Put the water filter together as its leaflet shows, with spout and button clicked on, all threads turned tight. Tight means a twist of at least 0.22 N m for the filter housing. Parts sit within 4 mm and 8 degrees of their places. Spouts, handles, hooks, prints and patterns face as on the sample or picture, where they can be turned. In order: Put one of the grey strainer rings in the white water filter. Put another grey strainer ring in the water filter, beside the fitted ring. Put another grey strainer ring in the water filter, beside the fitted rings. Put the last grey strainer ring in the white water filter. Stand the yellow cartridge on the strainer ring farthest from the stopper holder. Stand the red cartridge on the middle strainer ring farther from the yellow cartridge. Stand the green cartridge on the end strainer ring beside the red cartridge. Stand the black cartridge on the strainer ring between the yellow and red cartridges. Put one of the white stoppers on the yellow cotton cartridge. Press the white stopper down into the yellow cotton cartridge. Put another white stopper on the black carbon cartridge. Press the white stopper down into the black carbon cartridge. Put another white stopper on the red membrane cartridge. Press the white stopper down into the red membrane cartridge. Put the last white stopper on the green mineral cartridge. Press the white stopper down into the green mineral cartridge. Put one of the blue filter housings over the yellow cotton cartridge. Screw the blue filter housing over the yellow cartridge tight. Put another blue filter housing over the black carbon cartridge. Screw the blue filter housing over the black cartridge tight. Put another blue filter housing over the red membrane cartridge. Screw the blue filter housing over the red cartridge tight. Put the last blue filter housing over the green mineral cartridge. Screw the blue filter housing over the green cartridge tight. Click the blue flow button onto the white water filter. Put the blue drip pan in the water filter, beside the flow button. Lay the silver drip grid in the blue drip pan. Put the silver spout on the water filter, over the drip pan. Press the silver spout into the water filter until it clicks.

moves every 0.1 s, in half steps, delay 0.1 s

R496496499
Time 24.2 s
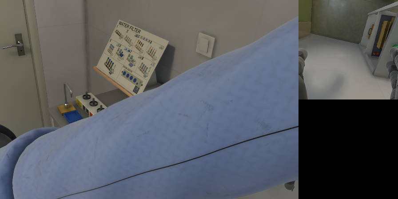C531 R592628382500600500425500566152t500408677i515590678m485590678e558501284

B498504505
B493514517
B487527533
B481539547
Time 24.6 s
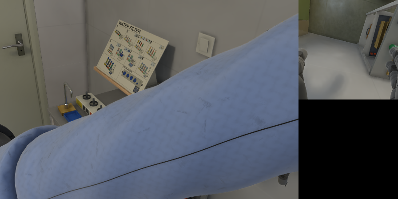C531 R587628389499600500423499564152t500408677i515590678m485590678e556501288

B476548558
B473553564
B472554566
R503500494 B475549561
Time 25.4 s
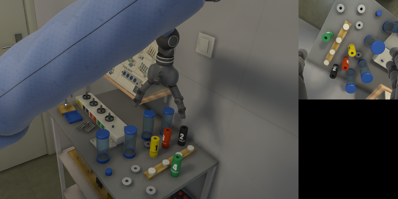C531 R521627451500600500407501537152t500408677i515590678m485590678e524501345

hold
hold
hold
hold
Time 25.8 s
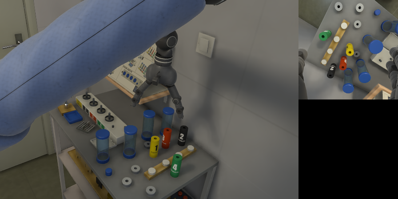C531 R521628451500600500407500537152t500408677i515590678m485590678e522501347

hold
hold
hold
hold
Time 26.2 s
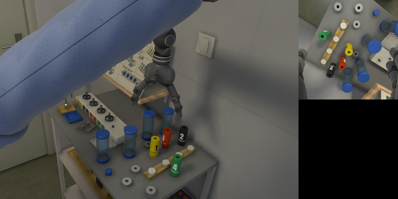C531 R520628451500600500407500537152t500408677i515590678m485590678e522501347

hold
hold
R496492499
R496484497e504492503
R496472497e504480503
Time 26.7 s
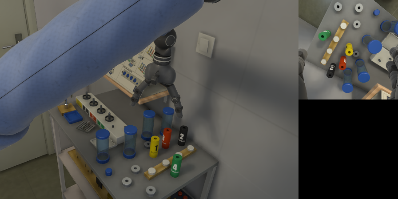C531 R520627451500600500407500537152t500408677i515590678m485590678e522501347

R498462500e506470503
R496456499e504464503
R496448499e502458500
R496444497e500456500
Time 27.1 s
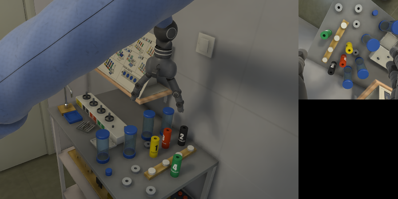C531 R520621451500600500407500537152t500408677i515590678m485590678e522494347

R498446498e502458500
R498452500e504460503
R496456499e503462505
R496454499e504462503
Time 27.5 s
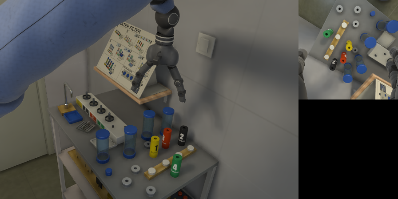C531 R520610451500600500407500537152t500408677i515590678m485590678e521484347

R496452497e504462501
R496454497e504462503
R496454497e504462503
R498456500e504464503
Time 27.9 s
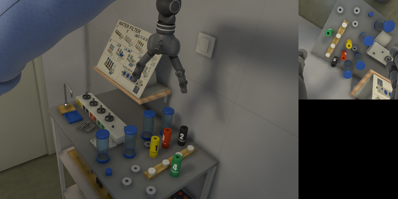C531 R520601451500600500407500537152t500408677i515590678m485590678e521475347

R498458500e504466503
R496458499e504466503
R496458499e506466503
R496456497e504464503
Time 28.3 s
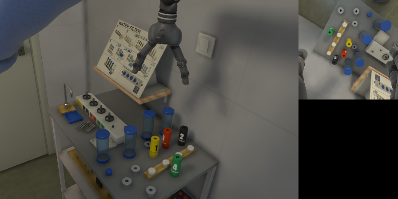C531 R521592451500600500407500537152t500408677i515590678m485590678e521467347

R496458497e504464503
R496454499e504464503
R496456499e504464503
R496456499e504464503
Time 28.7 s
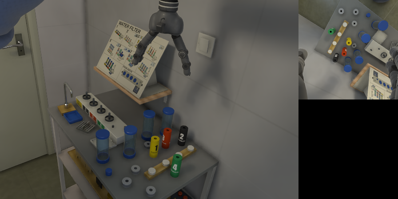C531 R520584451500600500407500537152t500408677i515590678m485590678e521458347

R496456497e504464503
R496454497e504464503
R496456497e504464503
R496456499e504464503
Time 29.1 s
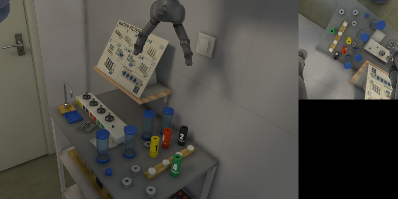C531 R521575451500600500407500537152t500408677i515590678m485590678e521449347

R496458499e506464503
R496464499e507466505
R496472497e507474505
R496484497e506488503
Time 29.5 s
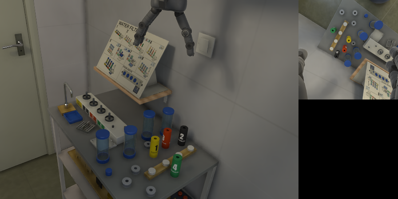C531 R520567451500600500407500537152t500408677i515590678m485590678e522441347

hold
hold
hold
R496494499
hold
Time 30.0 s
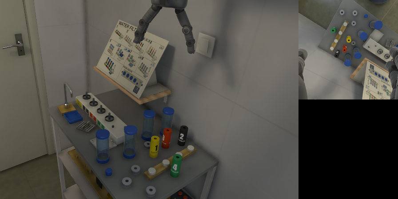C531 R521565451500600500407500537152t500408677i515590678m485590678e522439347

hold
R496496497
R499496496
R501494496
R501494494502502500500
R503494492
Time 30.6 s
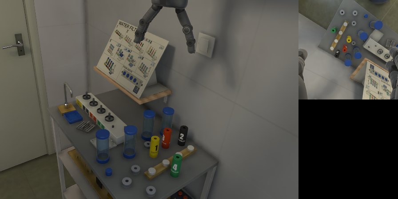C531 R521565451500600500407500537152t500408677i515590678m485590678e522439347

R505494491500502500500
R505494491500504498500
R505494491502504498500
R508494487502504500500
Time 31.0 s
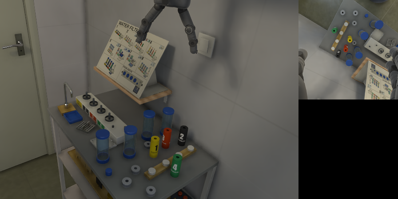C531 R523565450500600501408500539152t500408677i515590678m485590678e523439344

R510492485502504500500e505504482
R512492486502504500500e503502482
R513492484502504500500e505506479
R513492482502506500500e508510475
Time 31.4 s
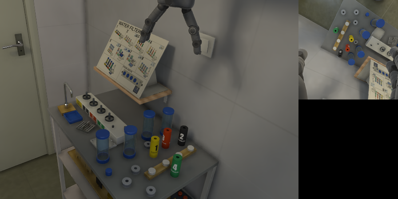C531 R526564447500600502409499541152t500408677i515590678m485590678e523440340

R515492482504506499500e508510473
R515494480504506499500e508510473
R515494480504506501500e508512473
R515494478502506500500
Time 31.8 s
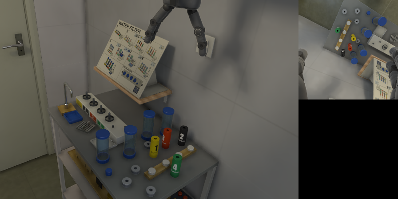C531 R529563444500600505411498545152t500408677i515590678m485590678e524441334

R516494476502506500500
R516494476504508501500
R516496474504508501500e510518463
R516496474504508501500e507516465
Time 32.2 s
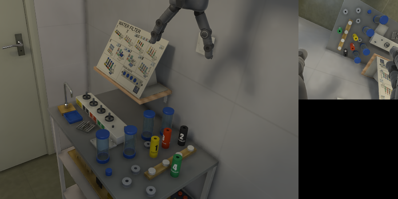C531 R534563439499600507413496550152t500408677i515590678m485590678e526444327

R516498474504508501500e507516465
R516500474504508503500e510522463
R516502474504508503500e510524461
R516502474506508503500e510526461
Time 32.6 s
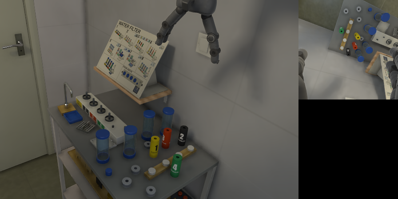C531 R538563434498599511416493554152t500408677i515590678m485590678e527447318

R514502474506508501500
R512504471504508503500
R512506473504508503500
R512508475506508503500e510534461
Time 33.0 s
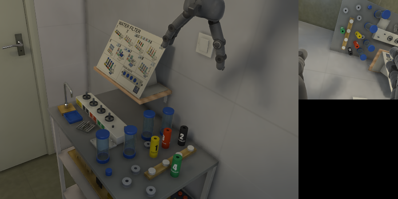C531 R542564429497599515420489559152t500408677i515590678m485590678e528452309

R509510477506508503500e508534461
R507512477505508505500e510538463
R505514479505508505500
R503516478505508505500
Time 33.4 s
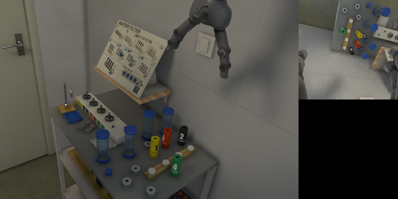C531 R544567424495598519424484563152t500408677i515590678m485590678e530458301

R501518480505506505500
R500518484505506505500
R498520486505506505500
R496522485505506507500e512550471
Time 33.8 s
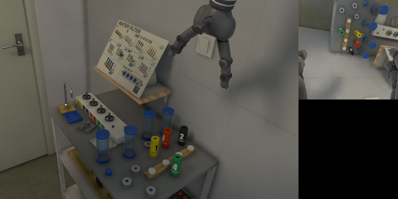C531 R546571420492597524428478566152t500408677i515590678m485590678e531467293

R494524487503506507500e514554474
R492528489503506507500e513554478
R487530490503506507500e511550479
R485530494505504507500e511554479
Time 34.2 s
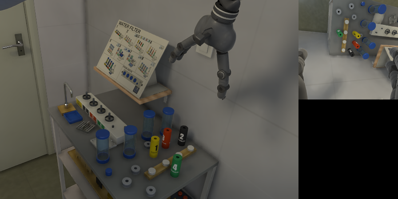C531 R545577417488596527432473568152t500408677i515590678m485590678e534477288

R484532496503504507500e513554484
R482534495503504508500e512556488
R478536499503504508500e512554490
R474536500503502508500e511554492
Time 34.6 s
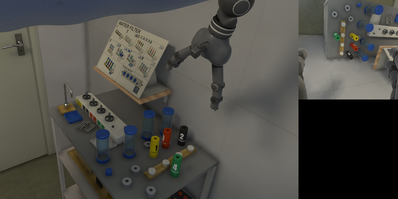C531 R543585416484594530436467569152t500408677i515590678m485590678e536488284

R471536502501502508500e512554498
R469536504501502508500e512556502
R467538507501502508500e512552504
R466536509501500506500e511550508
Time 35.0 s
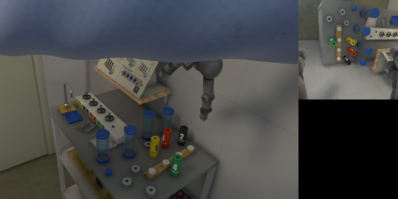C531 R537593417478592532440462570152t500408677i515590678m485590678e538499283

R464536511501498506500e511548510
R459534514501498508500e512550514
R459532516501498508500e512548516
R457530520499498506500e513544518
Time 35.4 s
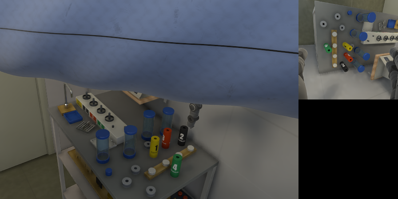C531 R530601420473591532442458570152t500408677i515590678m485590678e541510284

R454530522499498506500e513540520
R452528521499496506500e513542522
R452524523501496506500e511538524
R452524523499494506500
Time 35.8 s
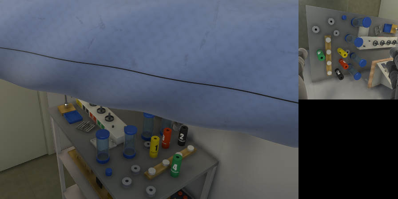C531 R521608424468590531442456569152t500408677i515590678m485590678e544519289

R452520525499494504500
R450522525499494504500
R450520525499494504500
R450516525499494504500
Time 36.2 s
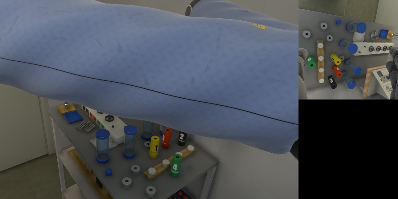C531 R511614430464588529441454566152t500408677i515590678m485590678e546527296

R450514525500492502500
R450512525500492502500e511514538
R450510525498492502500e512502544
R448510527498492500500e511500548
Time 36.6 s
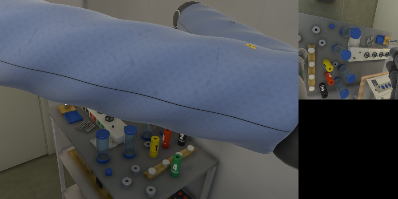C531 R502618435460588527439453564152t500408677i515590678m485590678e548534305

R439512529498490500500e512508556
R439508531498488500500e511506560
R446508526498490500500e510504556
R455506520498492498500e507504548
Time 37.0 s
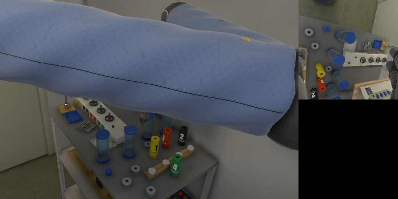C531 R492620440459588523435454560152t500408677i515590678m485590678e550535315

R459504514498492498500e506502543
R459502514499490496500e505494545
R463500515499490496500e505492547
R463500515497492495500e503492545
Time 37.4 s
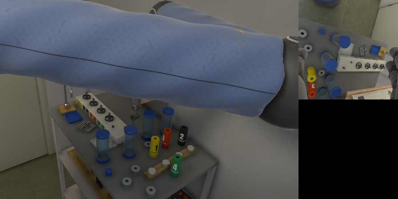C531 R484622444459589519430456557152t500408677i515590678m485590678e552534325

R466500513497492495500e503486545
R468500511497492493500e502486543
R473498508499492494500e502488539
R475496508499492494500e502480539
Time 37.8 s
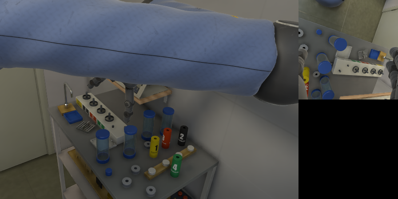C531 R477622447461591515426460553152t500408677i515590678m485590678e552532336

R477498507497492493500e500482538
R479494507497492493500e500480538
R481496505497494492500
R483494506497494492500
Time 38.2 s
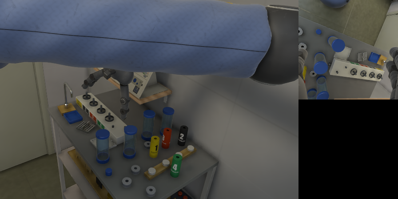C531 R473622449464593511421464549152t500408677i515590678m485590678e552528345

R486498502497494492500e497468532
R488496502497494492500e500458530
R492492503499494492500e494462527
R492494501497494492500e498472524
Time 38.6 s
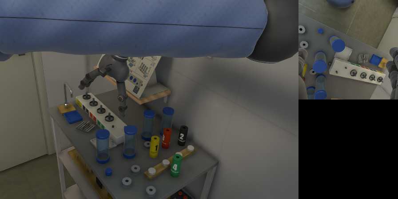C531 R471622450470595508417470546152t500408677i515590678m485590678e552522353

R494492501497494492500e496472526
R496494499497494492500e494472525
R498494500498496490500e497472522
R498492500499496490500e495472518
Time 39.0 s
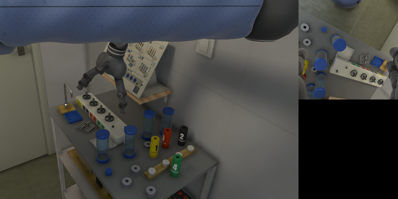C531 R470621450475597505413475543152t500408677i515590678m485590678e551515359

R498492500499496492500e493470519
R500492498497496492500e493470519
R502490498497496492500e493472517
R504492499497498492500e494478515
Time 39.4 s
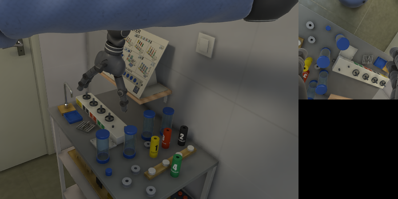C531 R471620450481598504411481541152t500408677i515590678m485590678e549509364

R505492497499498492500e495476509
R505492497499498492500e495476509
R505492497499498492500e492474511
R507490497499498492500e493474509
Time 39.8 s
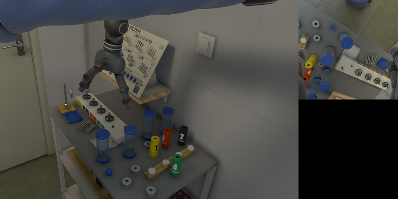C531 R472619450487599502409487539152t500408677i515590678m485590678e548503367

R505490497499498492500e495482507
R504490499499498492500e495482509
R504492499499498494500e493480509
R507492497499498494500e495484503
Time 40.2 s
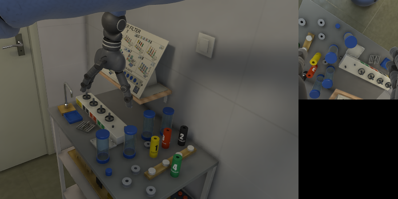C531 R474618450492600502408492538152t500408677i515590678m485590678e546498370

R507492497499500494500e495486503
R505492497499500494500e495486505
R502492498499498496500e495488505
R502494498499498496500e498490502
